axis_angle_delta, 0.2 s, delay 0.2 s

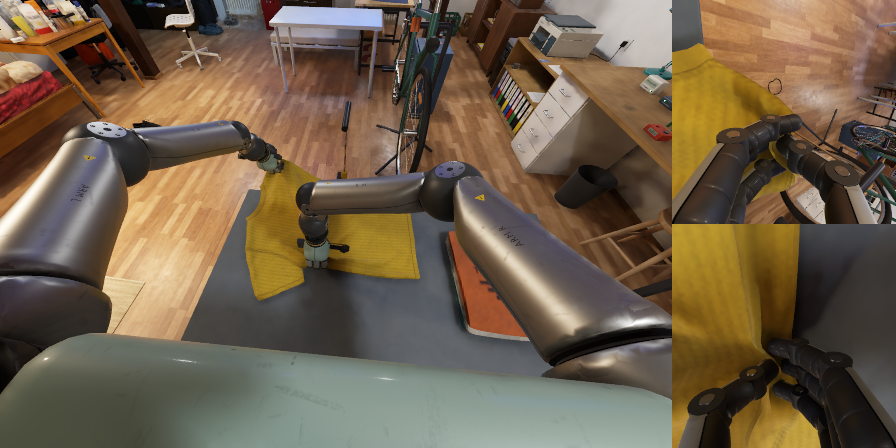R 459 94 28, 0 0 -100, -100 1 0, 0, tips 0 -14 143, 23 -5 143, 0 4 147, -23 -6 143. L 820 306 128, 62 0 -78, 78 -1 62, 0, tips 0 1 144, 23 6 142, 0 -15 149, -23 0 145. Base. Head 5 55. Camera 128 9 734, 57 5 -82, 9 -100 0

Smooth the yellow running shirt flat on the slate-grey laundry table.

right position: 0.5 0.1 1.0; rotation: -0.64 0.48 0.60 0.1; gripper: 0.0; thumb: 0.0 1.0 -0.5; index: 0.0 -0.2 -0.1; middle: 0.0 -1.0 -0.4; ring: 0.0 -0.1 0.0
left position: 0.2 -1.1 3.9; thumb: 0.0 -1.6 -1.0; index: 0.0 0.0 0.0; middle: 0.0 1.8 -0.7; ring: 0.0 0.5 -0.3
base: 0.0 0.0 0.0
